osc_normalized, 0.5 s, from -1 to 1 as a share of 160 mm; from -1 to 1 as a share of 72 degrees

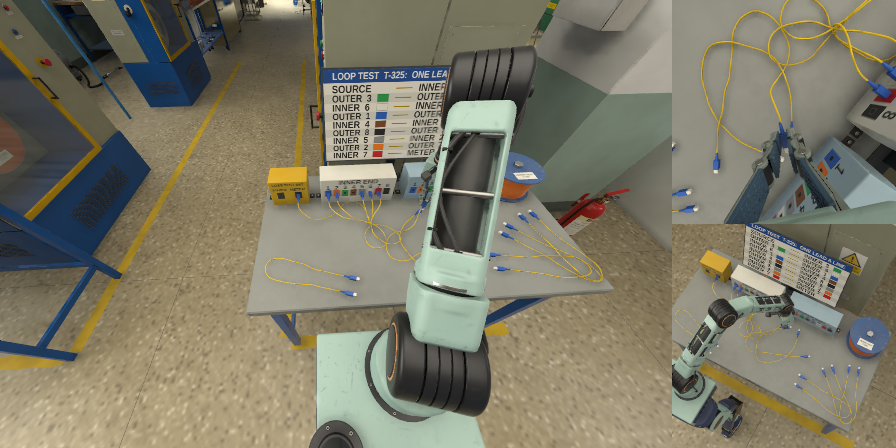R 550 -233 95, 1 -1 -100, 63 77 0, 12. Base. Camera -5 131 701, 61 -3 -79, -5 -100 0

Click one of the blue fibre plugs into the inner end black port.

[0.282, 0.649, -0.033, -0.004, -0.010, 0.505, 0.91, 0.000, 0.000, 0.000]
